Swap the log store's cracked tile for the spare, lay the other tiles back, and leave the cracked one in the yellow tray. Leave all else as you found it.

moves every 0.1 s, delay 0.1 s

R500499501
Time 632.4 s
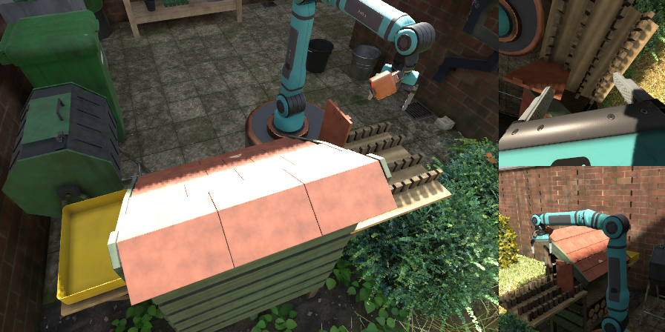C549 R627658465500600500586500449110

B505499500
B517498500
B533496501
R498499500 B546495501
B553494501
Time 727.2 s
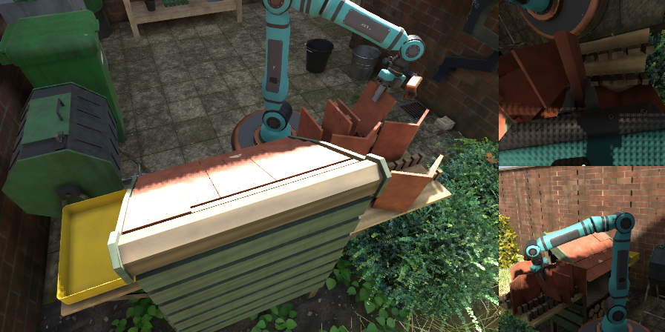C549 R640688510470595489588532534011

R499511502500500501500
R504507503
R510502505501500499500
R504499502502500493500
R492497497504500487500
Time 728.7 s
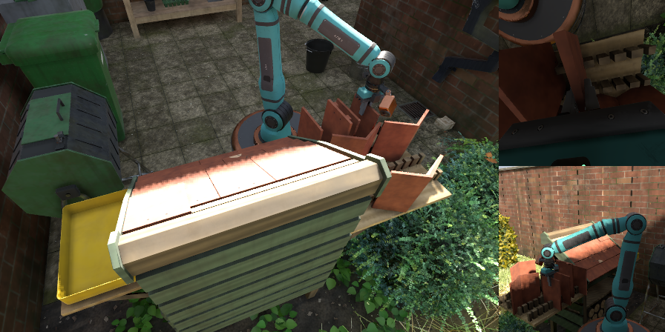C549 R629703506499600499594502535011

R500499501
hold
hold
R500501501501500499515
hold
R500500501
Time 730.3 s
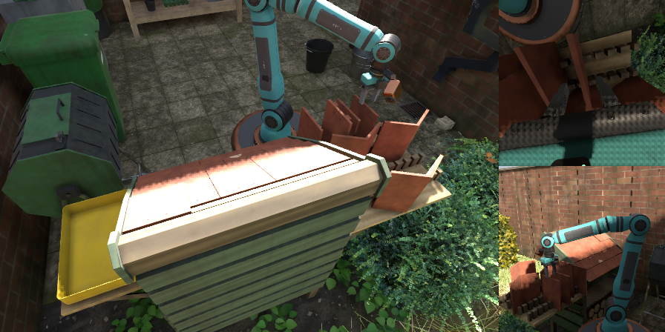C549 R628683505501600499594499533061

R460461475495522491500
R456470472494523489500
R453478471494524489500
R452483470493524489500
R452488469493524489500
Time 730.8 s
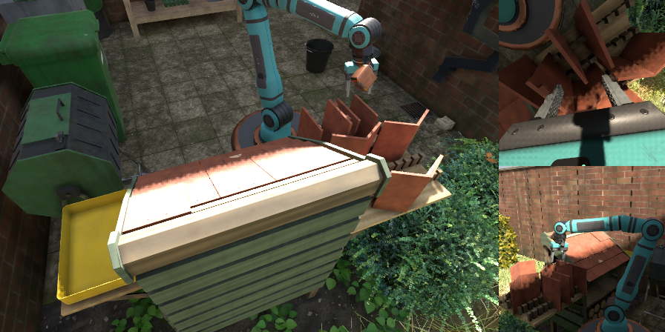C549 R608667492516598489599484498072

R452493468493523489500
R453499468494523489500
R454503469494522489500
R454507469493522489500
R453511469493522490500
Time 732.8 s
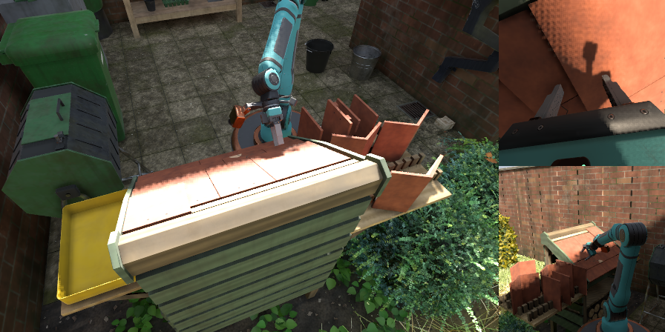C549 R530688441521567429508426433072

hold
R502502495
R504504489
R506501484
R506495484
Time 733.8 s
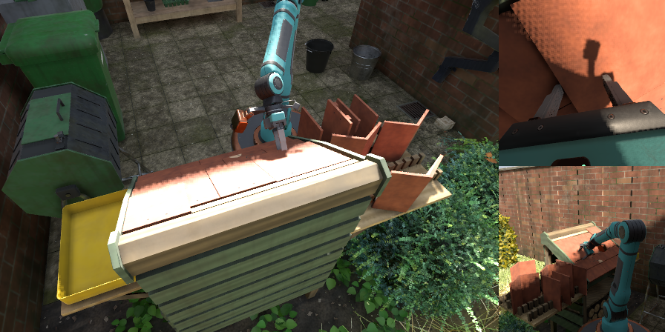C549 R533687433521568430509427432073

R505494490498500498500
R504493491499495494500
R503492492500490490500
R503490494501487486500
R503488496501487485500
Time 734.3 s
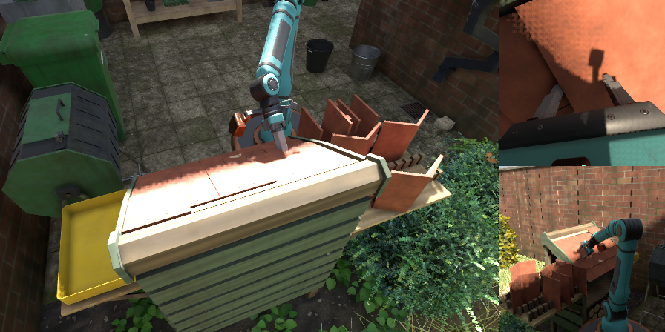C549 R533687432532570436511430429077

R503486496500487484505
R503487496499487484500
R504487496497486485500
R504488496494486488500
R505488498490485493500
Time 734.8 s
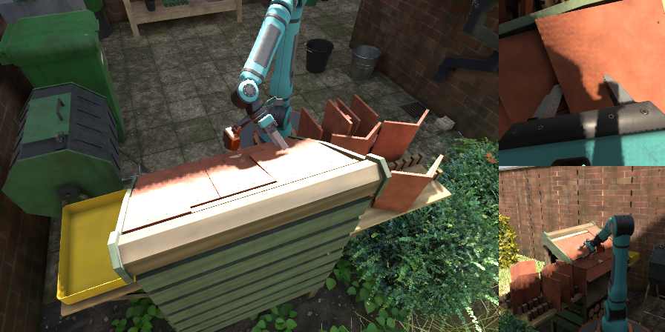C549 R533684433561563451514431429077

R506488500486485496500
R504488502481490496500
R502487504478496494500
R501486505476501494500
R500486504477504494500
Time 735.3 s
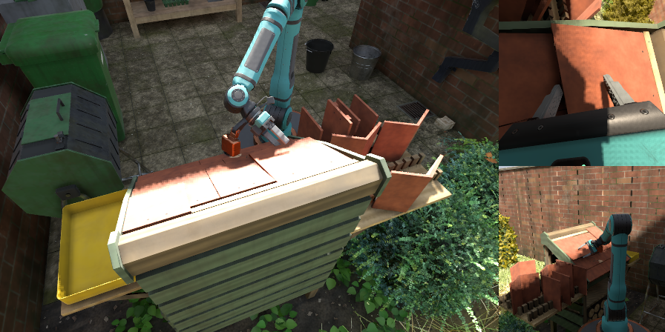C549 R533682436573548451520417448076

R500486503478507495500
R500484502479509495504
R501483501479510496500
R502482500480511496490
R502483499482513496490
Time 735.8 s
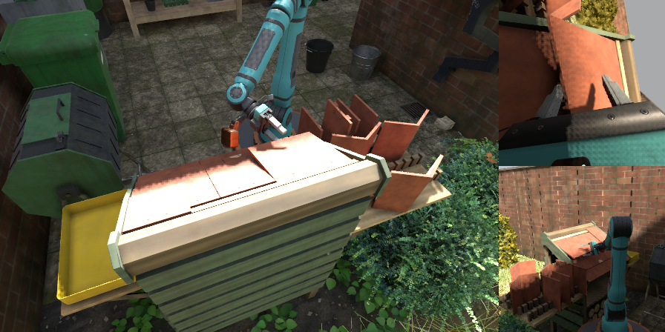C549 R532677438568526431510404474068

R502481498483514496484
R502482497485514497500
R503482496486514497486
R504481493487515496500
R504481492488515495487
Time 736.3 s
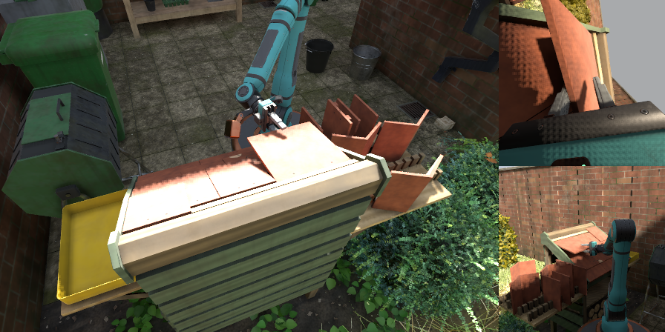C549 R533670437551504414502400496041

R505482491490513496500
R505485491491510496493
R504493493494506497500
R503501495497503499500
hold
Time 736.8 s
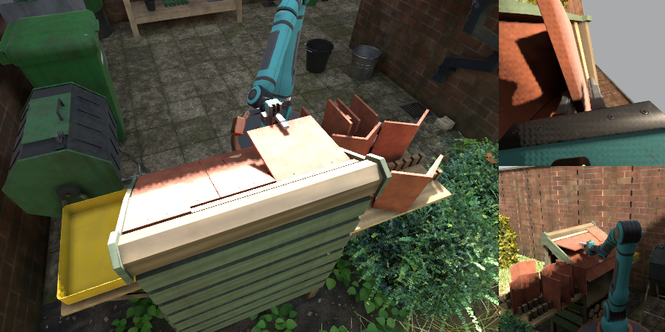C549 R534665433536490407496401510023

R501500499499500500477
hold
hold
R501494501
hold
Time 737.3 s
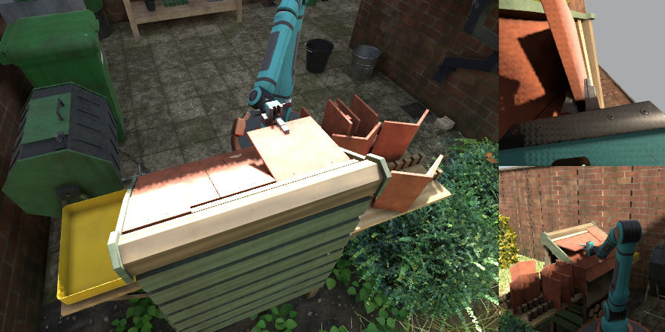C549 R534666433535492407497400507011

R500494503
R499491506
R497484511
R496478515
R494473517
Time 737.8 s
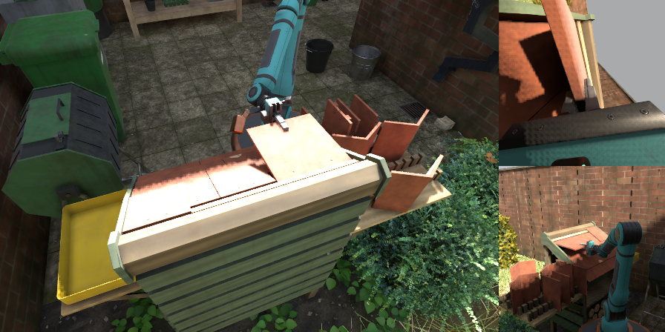C549 R534664435535494407498400506011

R495474516
R497482508494501498500
hold
hold
R501496501495499498500
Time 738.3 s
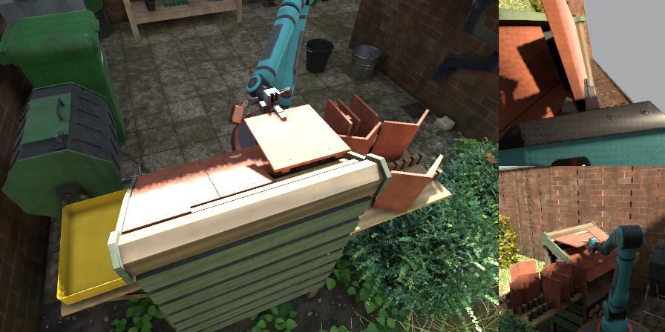C549 R532658439534492406498400507011

hold
R500495502494500498500
hold
hold
R506487507495497498500
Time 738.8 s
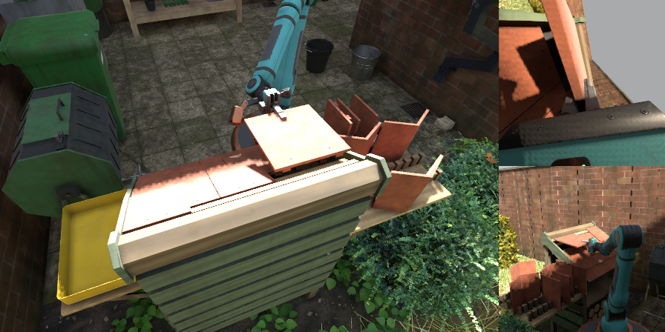C549 R532658439535491407497400509011

R514477514495493498500
R531467525494487497500
R545464532494482497500
R554462538496479497500
R555462539497479497500
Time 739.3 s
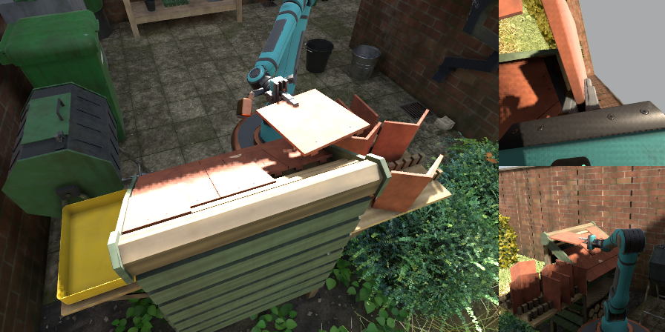C549 R545648449554490416494400508011

R552459538497482496500
R549455538496485496500
R545450537496487495500
R543447536495488495500
R541445534495488495500
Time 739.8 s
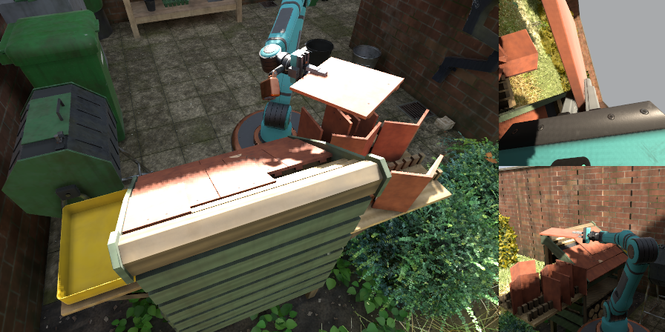C549 R569629467575491435491400504011

R541445533495489495500
R542446534496488496500
R545450535496487497500
R548458535497484501500
R550466535498483503500
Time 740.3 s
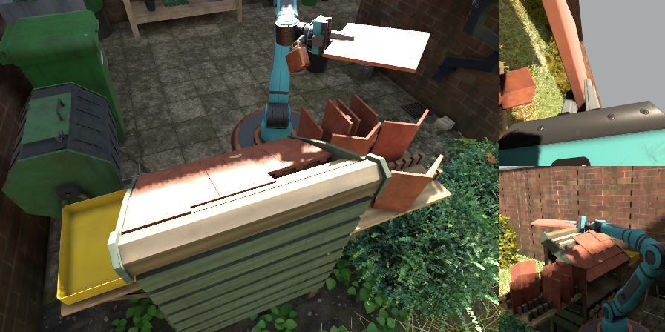C549 R589606483587491452492400503011

R551479534500481507500
R550490532501481509500
R546502528501482511500
R541511525501483513500
R537518523500484514500
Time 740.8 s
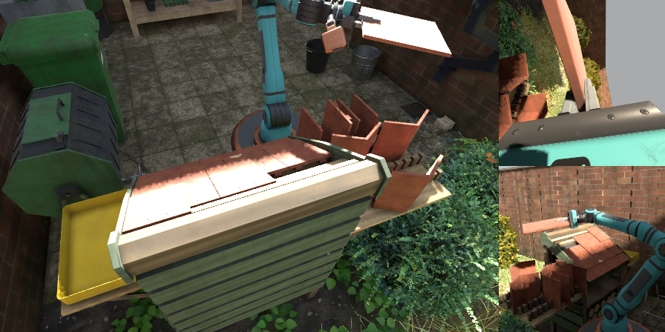C549 R612602498597515481515401499011

R534522521500485514500
R530525519500486515500
R527527518500487516500
R524528517500487516500
R522529516499488516500
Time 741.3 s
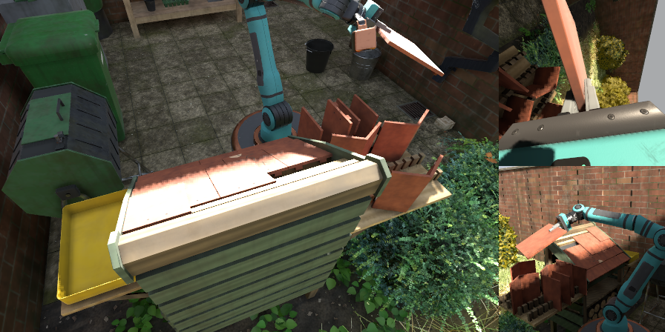C549 R626616507587548504548413506011

R519530515498488517500
R518530514497489517500
R516529512497489517500
R514527511497490518500
R513526509496491518500
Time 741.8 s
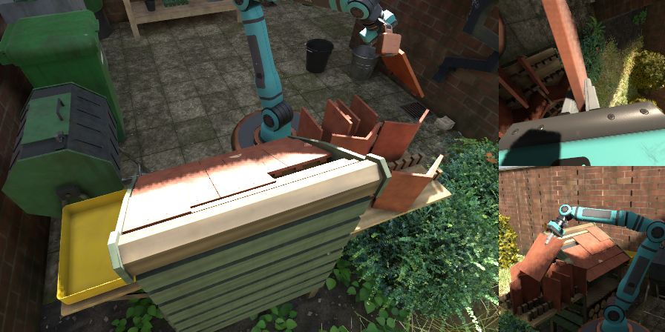C549 R635632514562577515574437522011

R513525507495491518500
R513524506494492518500
R513522505493493518500
R514520504492493518500
R514519504491494518500
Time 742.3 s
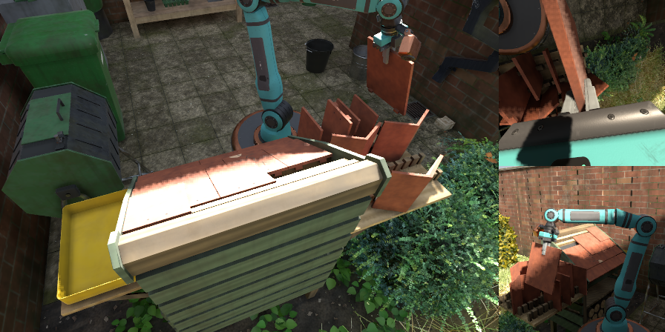C549 R640646516527596509588472538011

R516517503490495519500
R519515504488496518500
R523514505488497518500
R527516507487499518500
R532522512490503518500
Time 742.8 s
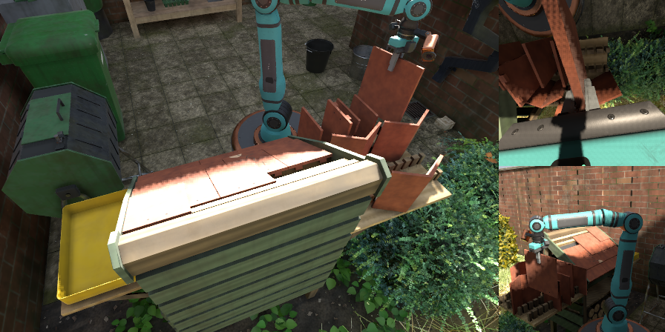C549 R649656517493599488588512546011

R537530517493507516500
R531533516498509511500
R520530512501509507500
R507522507502507503500
R501514503
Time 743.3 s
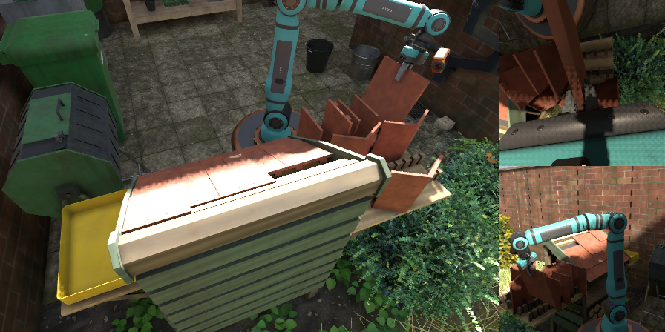C549 R662672523472595485589531534011

R499505500
R499499501
R500495501500500502500
R500495501501500502500
hold
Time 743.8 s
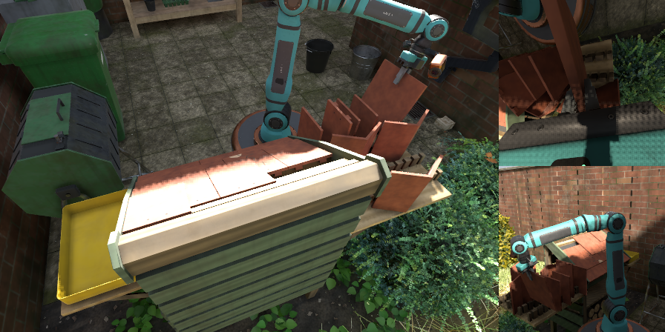C549 R663675524472595486589531533011

R499495500500500502500
hold
R499495501500500502500
R500495501500500502500
hold
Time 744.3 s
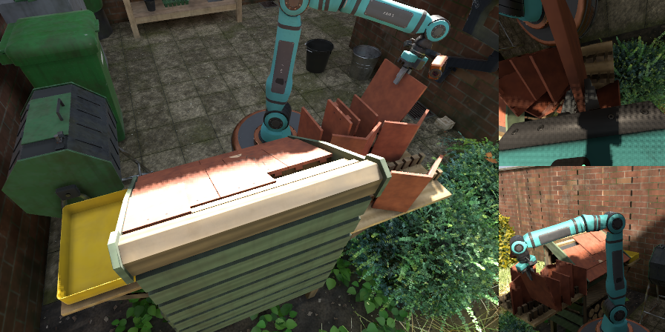C549 R663675524471595488589532533011

hold
R497501502500500502500
R495506502501501503500
R496510502
R500509501
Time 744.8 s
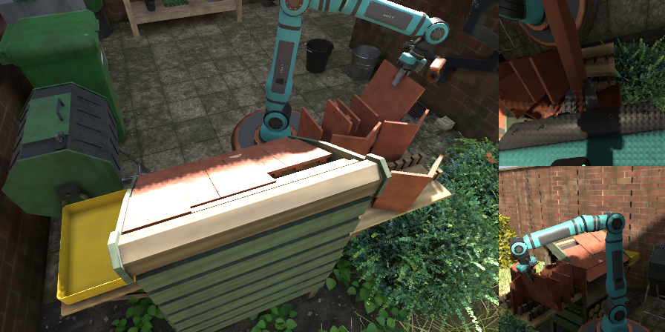C549 R662678524469595490588533533011

R506504503500500501500
R508499504501500499500
R498497500503500493500
R483494495505499487500
R471494490507500480500
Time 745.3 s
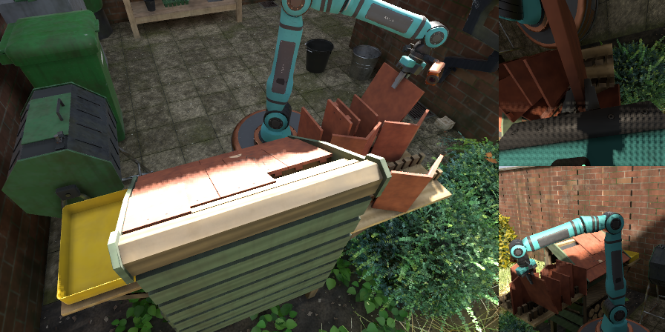C549 R662681524471595491589530534011

R467496489508500478500
R472501490506500481500
R479506493504500487500
R489515496502500493500
R494520499
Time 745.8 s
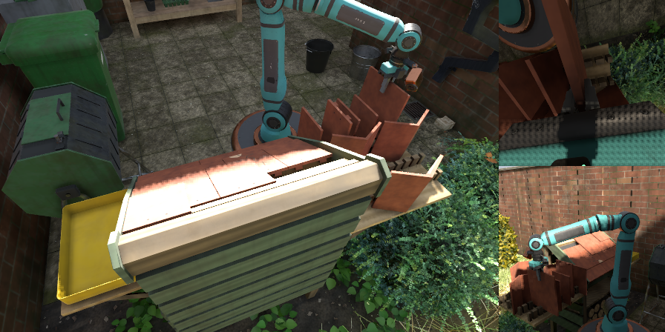C549 R649683519496600500593504535011

R496519500
R497513501501500499500
R498505501
hold
hold
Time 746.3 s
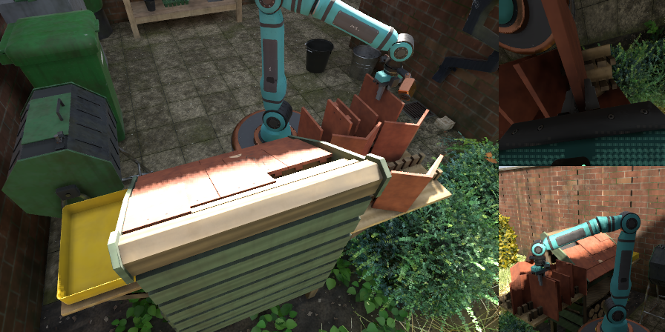C549 R648691518499600501594501535011

R500502501500500499515
hold
R500501501
hold
hold
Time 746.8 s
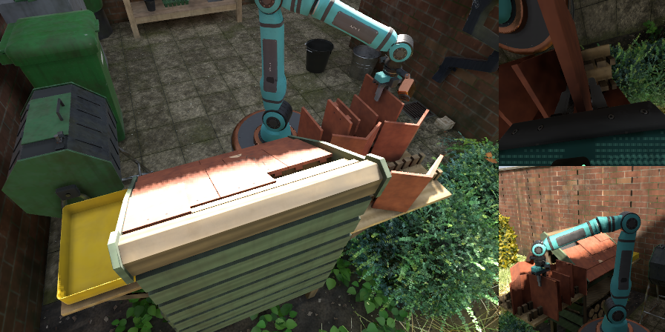C549 R648692518500600501594500535026

R499495501
R499489501
R499476502
R500465502500500500504
R500455501
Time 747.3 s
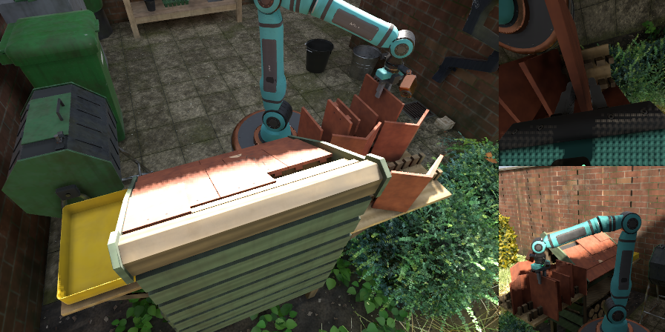C549 R648686518500600501594500535026

R497453499501501500540
R482458490501505497540
R464466479502509495521
R449476471502513492500
R444486468502515492500
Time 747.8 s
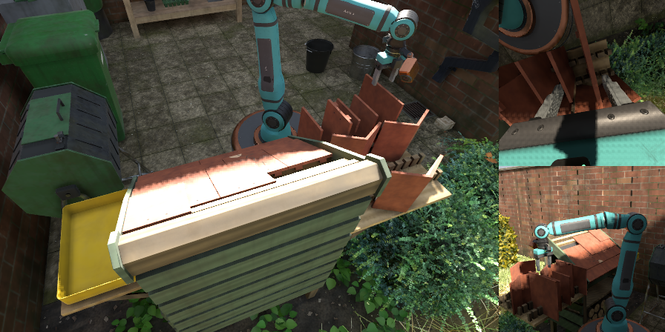C549 R639667513504600503596495528072

R443494469501516492500
R444498470500515492500
R447499472500515492500
R449500472499515493500
R451502472499515494500
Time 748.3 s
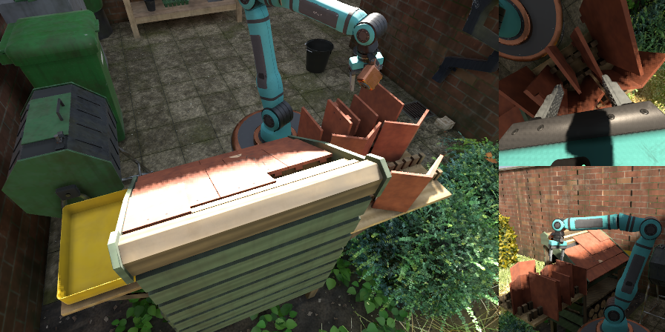C549 R613664498520598503598480503072

R452503471499515494500
R453504471499515495500
R452504471498515495500
R452505471497516495500
R451506470497516495500
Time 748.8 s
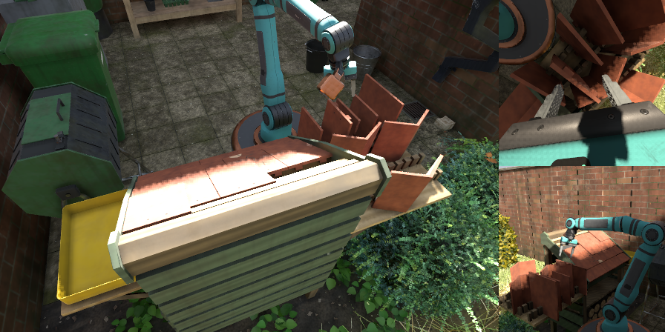C549 R590665484530595496593470479072

R450506470497516496500
R449506470497516496500
R448507470497516496500
R445509470497517496500
R443510470497518496500
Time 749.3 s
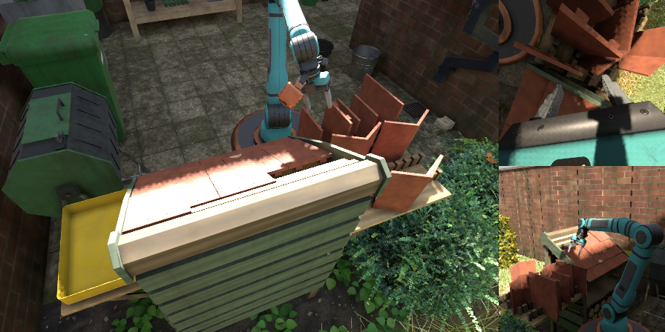C549 R566668470536592483581460457072

R441511470496519495500
R440512469495519495500
R438512469495519495500
R437513468495519495500
R437513468494520495500
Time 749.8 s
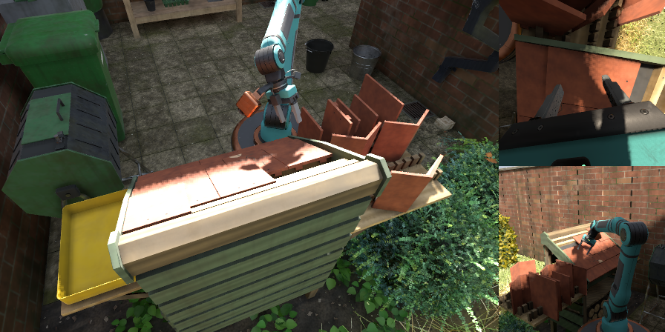C549 R538673455537587466561450438072

R437513467493520494500
R437512467492519494500
R437512466492519494500
R437512465492519494500
R437513466491519494500
